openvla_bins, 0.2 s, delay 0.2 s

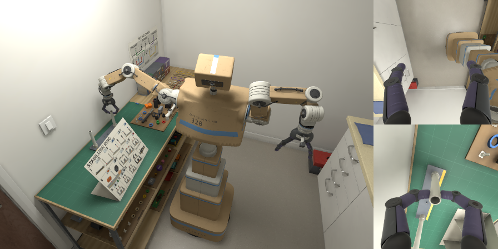R -566 -80 1677, 0 77 64, 100 6 -7, 15, tips 0 -17 129, 0 15 130. L 509 134 1054, -1 76 65, -94 -22 25, 126, tips 0 75 146, 0 -74 147. Base. Camera 1164, 1 -76 -65

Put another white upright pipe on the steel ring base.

128 128 128 128 128 128 1 128 126 129 128 131 131 128 128 128 128 128 128 255 128 128 128 128 128 128 128 128 128
